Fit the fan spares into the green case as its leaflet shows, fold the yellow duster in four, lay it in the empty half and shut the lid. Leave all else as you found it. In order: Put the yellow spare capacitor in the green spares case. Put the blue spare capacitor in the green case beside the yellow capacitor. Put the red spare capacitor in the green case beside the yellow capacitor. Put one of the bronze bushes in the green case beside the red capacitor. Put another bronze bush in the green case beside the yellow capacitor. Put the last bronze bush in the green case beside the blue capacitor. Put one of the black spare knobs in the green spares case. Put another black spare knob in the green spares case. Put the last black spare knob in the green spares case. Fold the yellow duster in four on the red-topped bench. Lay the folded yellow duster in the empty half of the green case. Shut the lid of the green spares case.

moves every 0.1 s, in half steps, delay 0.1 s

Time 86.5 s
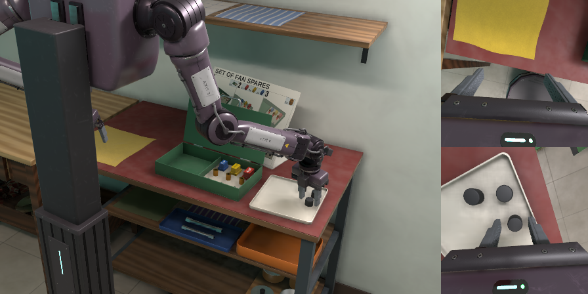C527 R581725590512598512571500430034e502636543 L393698640512593534594500467110e320603579

R500500497500500500466
hold
R498498499
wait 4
R498476499
R498448499
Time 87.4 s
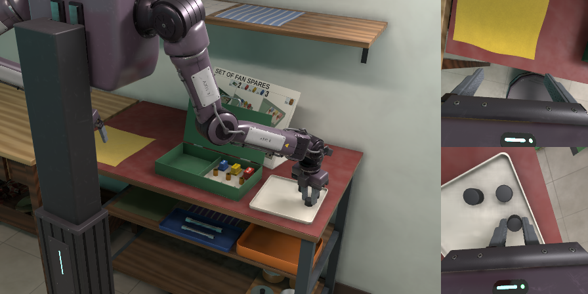C527 R581725590512599512571500430027e501636542 L393698640512593534594500467110e320603579

R488426499
R472418504500498500500
R438444513500492500500
R410476520500488500500
R396494525500488500500
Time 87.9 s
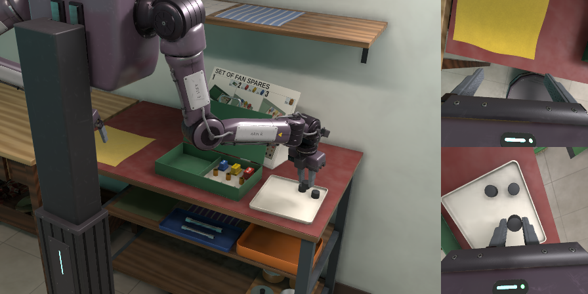C527 R572709592512598513574500433027e488640538 L393698640512593534594500467110e320603579

R394496525500488500500
R395498523500486503500
R396498522500486503500
R396496525502488501500
R396496525500488500500
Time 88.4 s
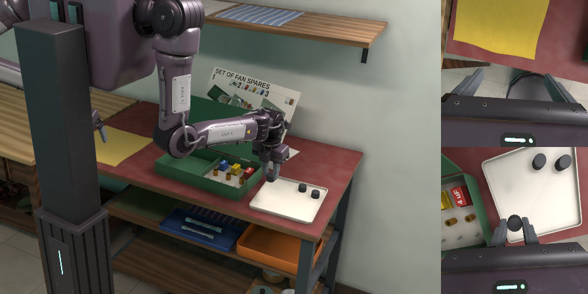C527 R543708599510599514582500442027e473640528 L393698641512593534594500467110e320603579

R400498523500488500500
R410502520502488501500
R438514513502492501500
R471524506
R490520500
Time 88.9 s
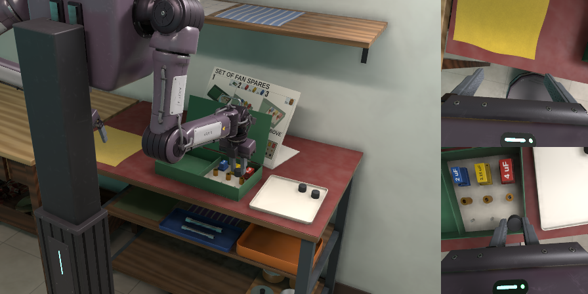C527 R521709605509598515586500450027e472638519 L393698641512593534594500467110e320603579

hold
hold
R500498497500498500500
hold
R501502498500500500500
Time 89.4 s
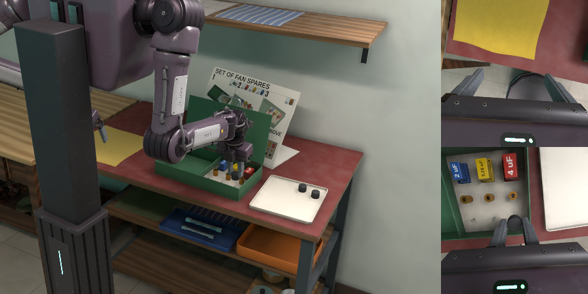C527 R520711605508598515587500450027e472638520 L393698641512593534594500467110e320603579

R500514497
R500528497
R500532497
R500528497
R500516497
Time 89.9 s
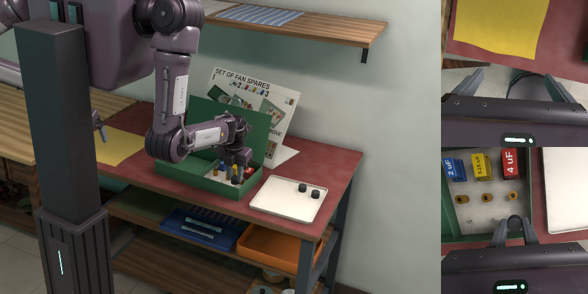C527 R520717605508599515587500450027e473639520 L393698641512593534594500467110e320603579

hold
R500498497
hold
hold
R500500497
R500504497
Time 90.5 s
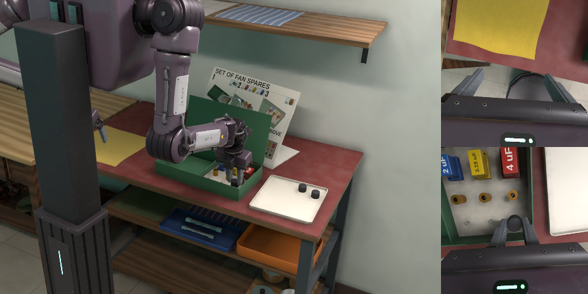C527 R520718605509598515587500450027e473639520 L393698641512593534594500467110e320603579

R500514497
R501520498
R500518497
R500512497
R500506497
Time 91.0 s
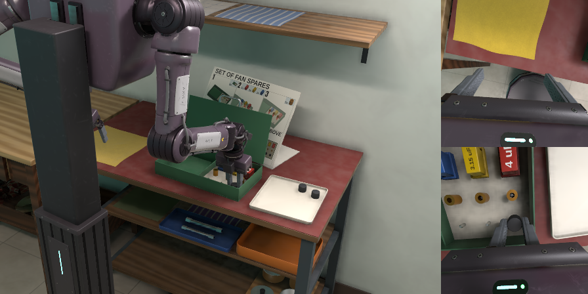C527 R520723605509598515587500450027e474639521 L393698641512593534594500467110e320603579

R500502497
hold
hold
R500502497500500500510
R500502497500500500506
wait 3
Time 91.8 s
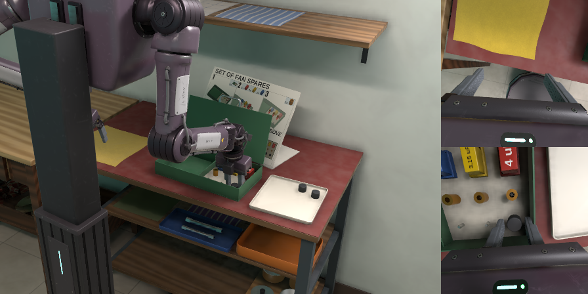C527 R520723604509598515587500450033e474639521 L393698641512593534594500467110e320603579

hold
R498486499
R498464499
R510446497500504500517
R529436502500510500500
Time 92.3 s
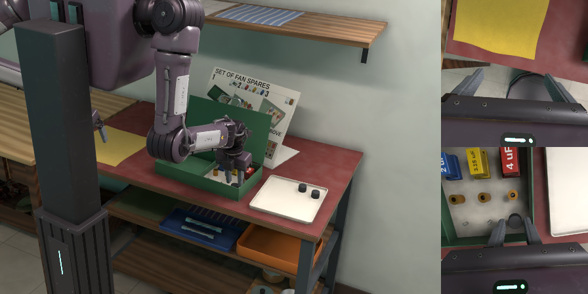C527 R521716605509598515586500449033e473639520 L393698641512593534594500467110e320603579

R552450504499520502500
R575480507500530500500
R590502510500534500500
R596508509500534500500
R594506508500534500500
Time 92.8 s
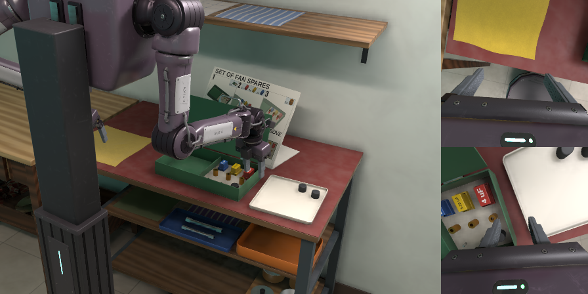C527 R541711607512599512570500428050e478640531 L393698641512593534594500467110e320603579

R592506507500536500500
R591504509500536500500
R591506509501536498500
R590504507501534498500
R585504507500532500500
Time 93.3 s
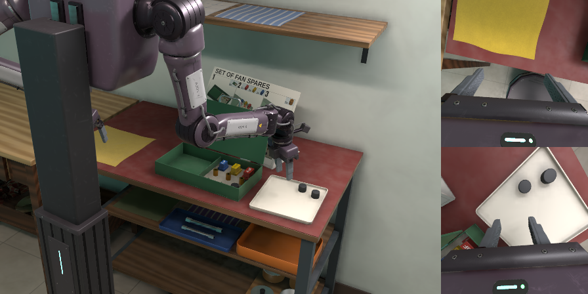C527 R566713610515599508542501409050e493638546 L393698641512593534594500467110e320603579

R572504507500528500500
R552502504501522498500
R529500502501512498500
R511498498
hold
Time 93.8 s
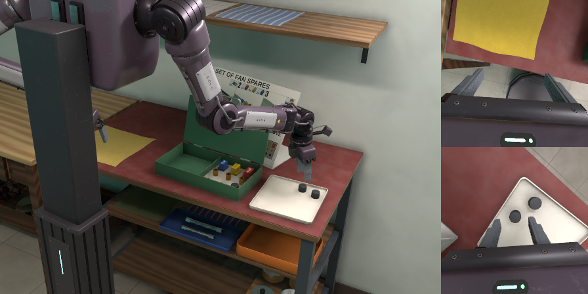C527 R579714611516599505526501403050e502634554 L393698640512593534594500467110e320603579

hold
hold
R498514499
R498530499498500499500
R500538500
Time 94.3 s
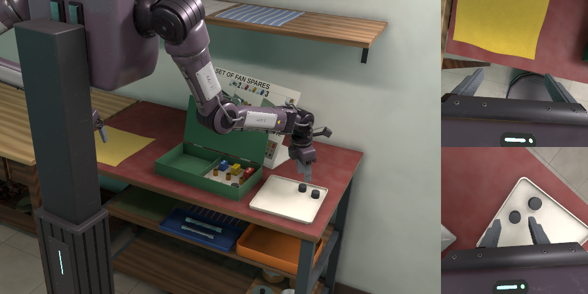C527 R579717611516599505526500404050e503633555 L393698640512593534594500467110e320603579

R500538500
R498534499500500500500
R498524499
R498512499
hold
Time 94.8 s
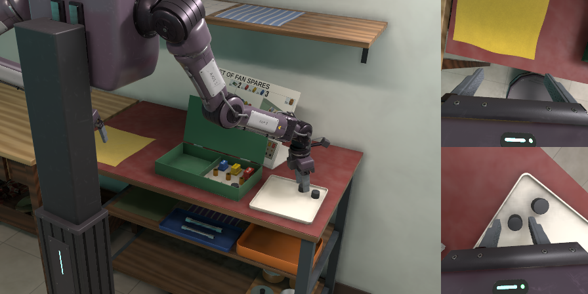C527 R579725611516599504526500404050e507631558 L393698641512593534594500467110e320603579

hold
R500498497500500500460
R500498497500500500460
R498498499500500500460
hold
R498500499500500500460
R500498497500500500470
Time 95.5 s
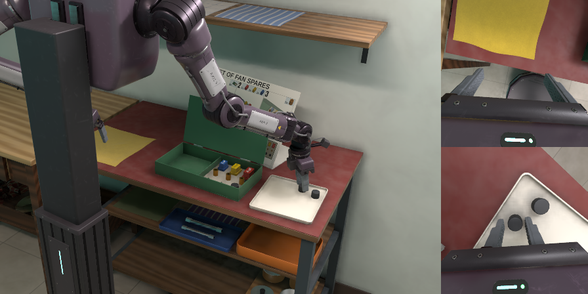C527 R579725611516599504526500404027e507631558 L393698640512593534594500467110e320603579

hold
hold
hold
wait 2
R498476499
R497452498
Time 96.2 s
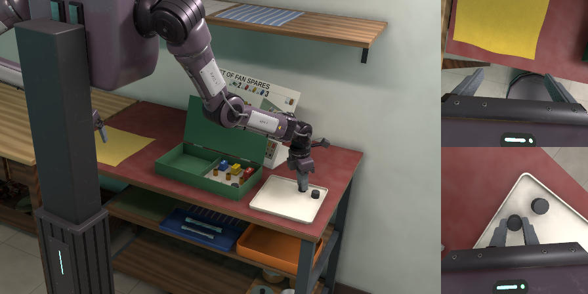C527 R579724611517599504526500404027e506632557 L393698641512593534594500467110e320603579

R491430496500498500500
R478420496500494500500
R446442499500482500500
R413474499500472500500
R398492499500468500500
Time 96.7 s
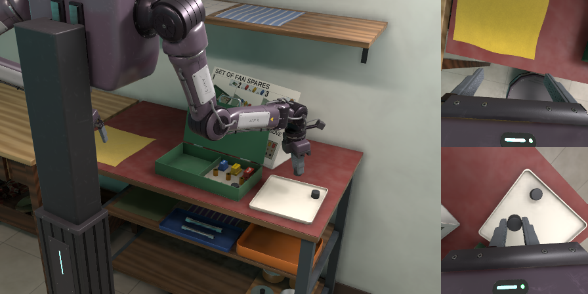C527 R568708611516598506538500408027e494638546 L393698640512593534594500467110e320603579

R396496499500466503500
R396498499500466503500
R396498499500466500500
R397498497500468500500
R396498499500468500500
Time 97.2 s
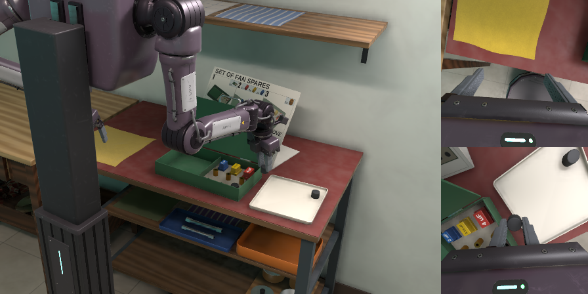C527 R539707611513598511565500424027e479640532 L393698641512593534594500467110e320603579

R397498500502466501500
R400498500502466501500
R404498498499468502500
R414502498499472502500
R442514497502482501500
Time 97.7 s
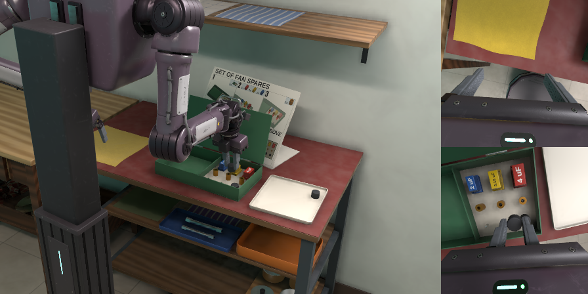C527 R512707611509599514585500447027e475639520 L393698641512593534594500467110e320603579

R471524498502492501500
R491518498
hold
hold
hold
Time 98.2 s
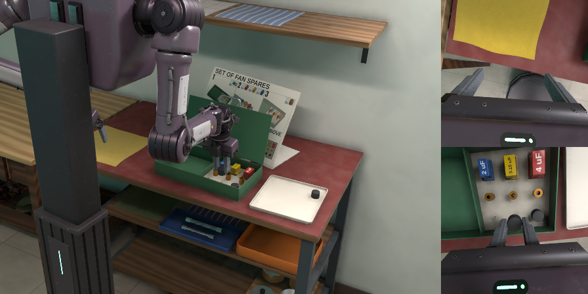C527 R509711611508599515587501450027e474639520 L393698641512593534594500467110e320603579

hold
R500500497
hold
R501500496
R501500496
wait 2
R500516497
R500530497
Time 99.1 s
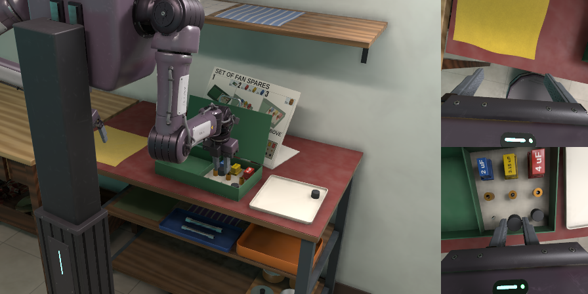C527 R509712611508599515587501450027e474639520 L393698641512593534594500467110e320603579

R500532500
R500526500
R501516498
hold
hold
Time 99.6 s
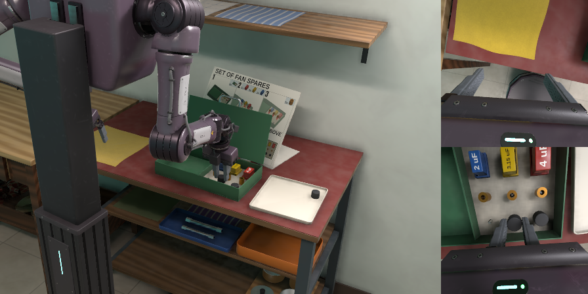C527 R509718611508599515587501450027e475639521 L393698641512593534594500467110e320603579

hold
R498500499
R498504499
R500512497
R500518497
R500518497
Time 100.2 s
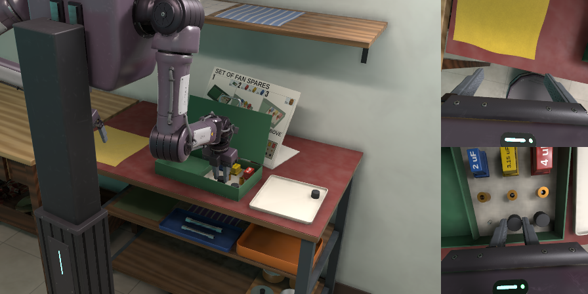C527 R509721611508599515587501450027e475639522 L393698641512593534594500467110e320603579

R501514498
R501508498
hold
hold
R501500498
hold
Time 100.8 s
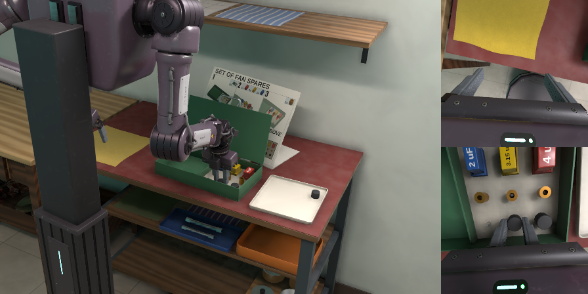C527 R509722611508599515587501450027e475639522 L393698641512593534594500467110e320603579

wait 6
R500500497500500500510
R500500497500500500506
hold
hold
R501498498
R501484498
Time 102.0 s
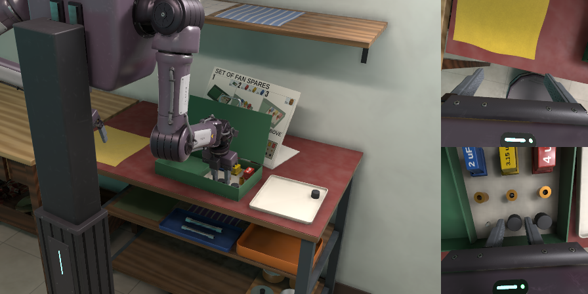C527 R509723611508599515587500450033e475639522 L393698641512593534594500467110e320603579

R500462497500500500517
R512446494500502500500
R533438492500506500500
R562454491500512500500
R590484490500516500500
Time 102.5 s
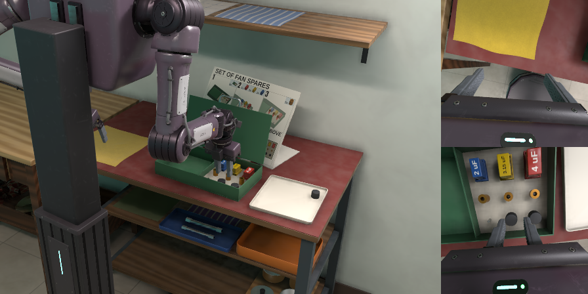C527 R514711610509598515585500447037e474639522 L393698640512593534594500467110e320603579

R604502488500518500500
R608506486500520500500
R606506485500520500500
R606506485500520500500
R606504485501522498500
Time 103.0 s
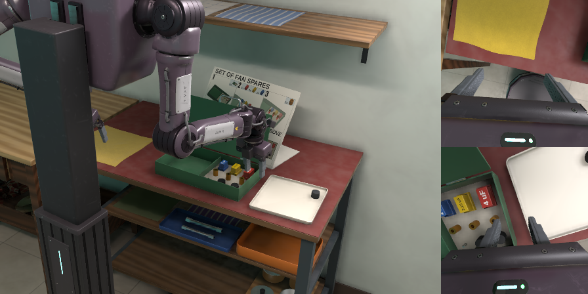C527 R542711607511599513574501433050e480640534 L393698641512593534594500467110e320603579

R606504485501520498500
R606504485500520500500
R606504485500520500500
R605504487500520497500
R600504487500520497500
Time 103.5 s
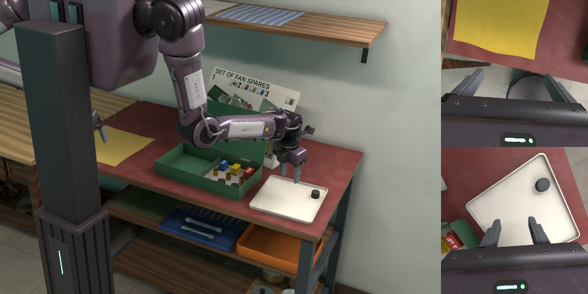C527 R572713604513599511560501420050e496637546 L393698641512593534594500467110e320603579

R581502489500516500500
R557500491500512500500
R532500494
R511498496
R500496497
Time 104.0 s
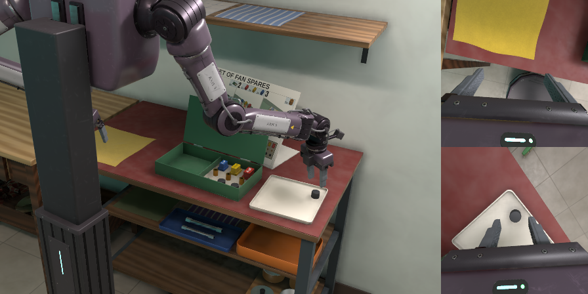C527 R589714602514599509550501414050e508633551 L393698640512593534594500467110e320603579

hold
hold
hold
hold
R499498502
hold
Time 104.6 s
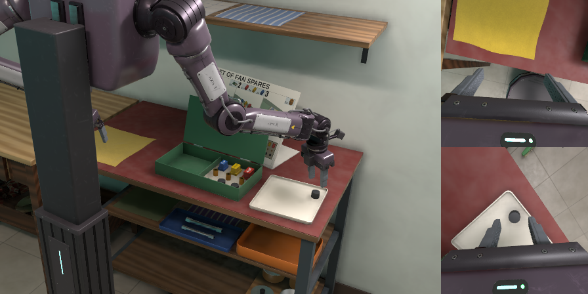C527 R589714602514599509550500414050e507633551 L393698640512593534594500467110e320603579

hold
R498500499
R500514497
R500528497500502500500
R498536499
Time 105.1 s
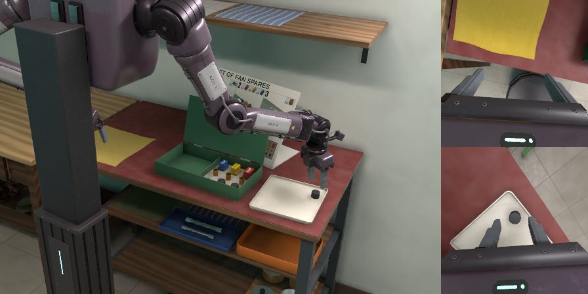C527 R589717602514599509550500413050e509632552 L393698640512593534594500467110e320603579

R497540498
R498534499
R498524499
R498512499
hold
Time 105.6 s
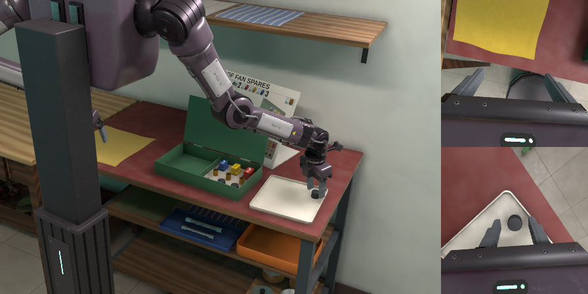C527 R588726602514599509550500413050e512629554 L393698641512593534594500467110e320603579

hold
R498496499500500500460
R498498499500500500460
R500498500500500500460
hold
hold
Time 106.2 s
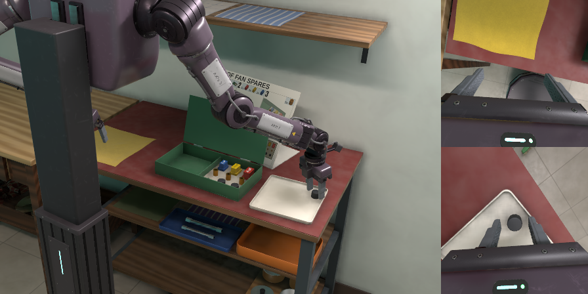C527 R588726602514599509550500413043e513629554 L393698640512593534594500467110e320603579

R498498499500500500465
hold
hold
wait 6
R497496498
hold
